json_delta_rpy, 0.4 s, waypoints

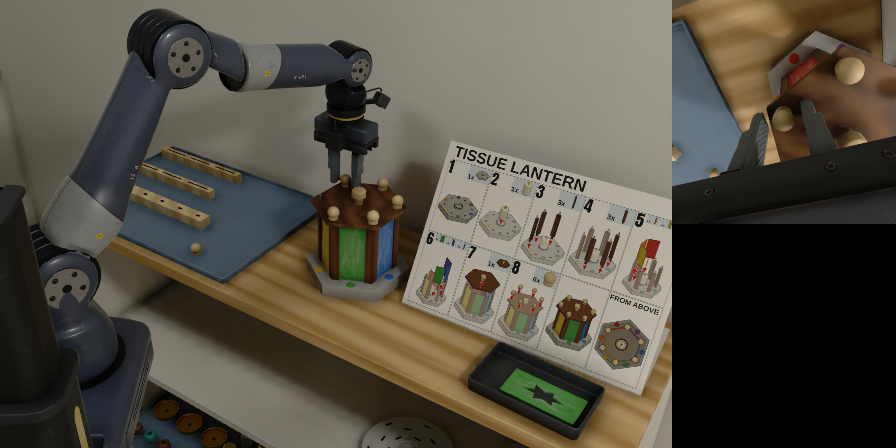R 385 -446 167, 0 0 -100, -59 -81 0, 36. Base. Camera -862 -384 842, 85 -3 -53, -3 -100 1

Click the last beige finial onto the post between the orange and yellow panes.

{"arm": {"position": {"x": 0.7, "y": 2.5, "z": 16.5}, "rotation": {"roll": 0.3, "pitch": 0.1, "yaw": -0.1}}, "base": {"forward": 0.2, "left": 0.2, "turn_left": 0.0}}
